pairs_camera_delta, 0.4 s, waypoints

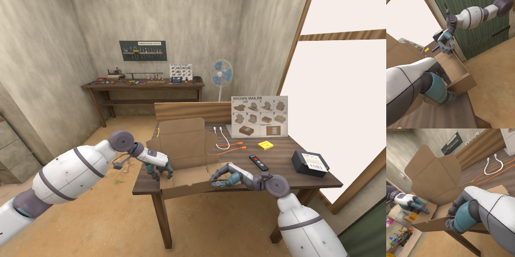R 94 242 631, -91 42 4, -19 -49 85, 0, tips 21 45 153, 29 62 153, 6 63 154. L -149 229 651, 5 85 53, -98 14 -13, 10, tips 22 -44 154, 22 -94 155, 9 -54 93. Base. Head 0 31. Camera 1412, 0 -85 -52

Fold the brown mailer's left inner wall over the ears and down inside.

R: position x=+0 y=+1 z=+0 rotation rx=-0.2 ry=+0.1 rz=+0.0 thumb thumb_x=+1 thumb_y=+23 thumb_z=-8 index index_x=+0 index_y=-11 index_z=-5 middle middle_x=+0 middle_y=-12 middle_z=-6 | L: position x=-1 y=+1 z=-1 rotation rx=+0.9 ry=+2.0 rz=-3.7 grip=-7 thumb thumb_x=+0 thumb_y=-7 thumb_z=-2 index index_x=+0 index_y=+6 index_z=-1 middle middle_x=+0 middle_y=+0 middle_z=-1 | base forward=+0 left=+0 turn_left=+0.0
